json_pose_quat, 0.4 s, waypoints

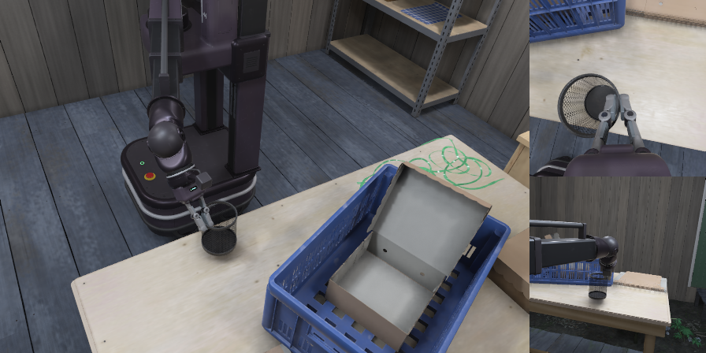R 324 880 118, -14 62 -77, 98 22 0, 5. Camera 576 1440 821, -43 -61 -67, -85 51 8
{"arm": {"position": [0.324, 0.880, 0.118], "rotation": [0.264, -0.590, -0.734, -0.212], "gripper": 0.005}}

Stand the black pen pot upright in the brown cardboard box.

{"arm": {"position": [0.324, 0.880, 0.219], "rotation": [0.272, -0.587, -0.731, -0.218], "gripper": 0.000}}
